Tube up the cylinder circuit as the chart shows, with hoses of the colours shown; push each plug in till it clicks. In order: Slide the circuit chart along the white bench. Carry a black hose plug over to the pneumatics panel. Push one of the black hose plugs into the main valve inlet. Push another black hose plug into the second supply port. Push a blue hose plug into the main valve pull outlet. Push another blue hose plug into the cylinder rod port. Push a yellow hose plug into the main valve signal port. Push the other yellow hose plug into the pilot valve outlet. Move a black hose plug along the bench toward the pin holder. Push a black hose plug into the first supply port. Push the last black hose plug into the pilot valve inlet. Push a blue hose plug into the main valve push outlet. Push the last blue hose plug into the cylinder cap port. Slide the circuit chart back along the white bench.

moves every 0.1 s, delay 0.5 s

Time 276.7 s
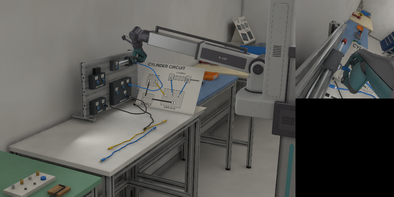C516 R480635930471596497555519582000t513539602i519558604m507533570r492529564l483531556e503587896

R495501501
R494501501
R493501502
hold
R493500501
hold
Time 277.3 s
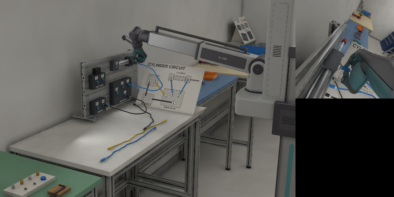C516 R480635929471596497555519582000t514539602i519558604m507533570r492529564l483531556e504587896

R494499502
hold
R495500503
hold
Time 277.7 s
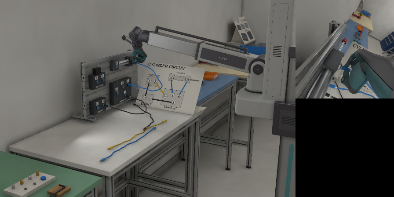C516 R480635929471596497555519581000t514540602i519558604m507533570r492529564l483531556e503587896

R494501503
R493501503
hold
R492500503
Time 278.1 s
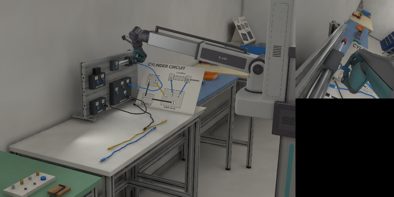C516 R480635929471596497555519581000t514540602i519559604m507533570r492529564l483531556e503587896

hold
hold
hold
hold
hold
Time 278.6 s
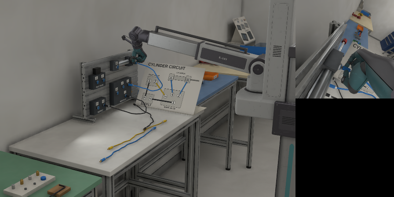C516 R480635930471596497555519582000t513540602i519559604m507533570r492529564l483531556e503587896

hold
R497500501
R500500501
R500500501
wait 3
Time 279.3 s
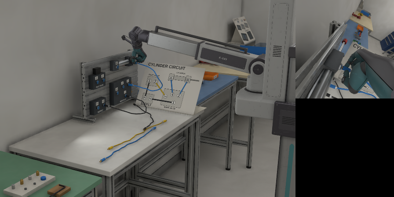C516 R479635930471596497555519581000t513540602i519559604m507533570r492529564l483531556e503587896

Rt505515490i504484488
Rt501505497i501494496
Rt500499500i500501500r501500500
Rr500500499
Rt501499500r499500500
Rt501499500i500500499r499500500
Rt501497501i500502500
